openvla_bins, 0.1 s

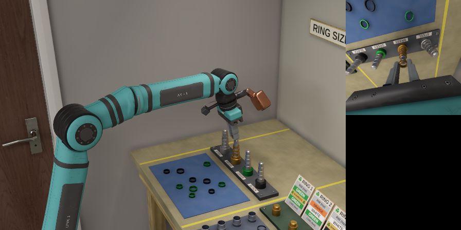R 227 72 1856, 24 84 48, -37 -38 85, 21. Camera 999, -4 -90 -43

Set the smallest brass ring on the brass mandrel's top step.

128 128 128 128 128 128 26
